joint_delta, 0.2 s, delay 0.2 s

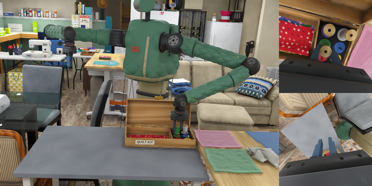R joints 98 73 -91 132 -84 93 -42, 557 -336 473, 0 0 -100, -98 -21 0, 20. L joints 25 82 -68 133 65 -68 -101, 364 394 104, -18 -9 -98, -45 89 0, 32. Torso joints 872. Base. Camera 2055 880 836, -87 -40 -28, -43 90 5

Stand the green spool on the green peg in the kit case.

L495494497492492504500496 B500500500
